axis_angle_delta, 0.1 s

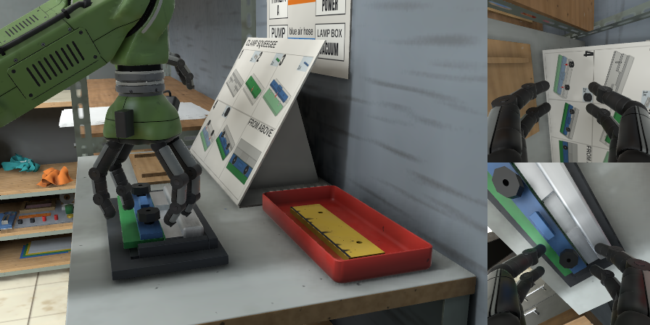R 423 -167 930, 0 0 -100, 79 -61 0, 69, tips 18 -40 147, 18 45 146, -18 40 147, -18 -46 146. L 559 279 1023, 69 12 -71, 72 -9 68, 55, tips 18 35 146, 18 -35 147, -18 -35 146, -18 35 147. Base. Camera 330 -816 1155, 32 91 -25, 94 -33 -2

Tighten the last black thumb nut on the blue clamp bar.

right position: 0.0 0.0 1.5; rotation: 0.01 -0.16 -0.99 0.1; gripper: 6.7; thumb: 0.0 -0.1 0.0; index: 0.0 -0.3 0.0; middle: 0.0 0.1 0.0; ring: 0.0 0.5 0.1
left position: 0.0 0.0 0.0; thumb: 0.0 0.0 0.0; middle: 0.0 0.0 0.0; ring: 0.0 0.0 0.0
base: 0.0 0.0 0.0
